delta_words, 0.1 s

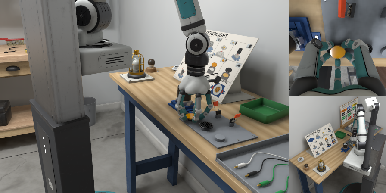R 171 378 813, 0 100 0, -49 0 -87, 46, tips 0 -31 147, 29 -9 147, 18 25 147, -18 26 147, -30 -9 147. Base. Camera 405, 0 36 93, 100 0 0

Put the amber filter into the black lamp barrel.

R right 0 close 18t500507500i497501500m497496500r503496500l501500500 B500500500
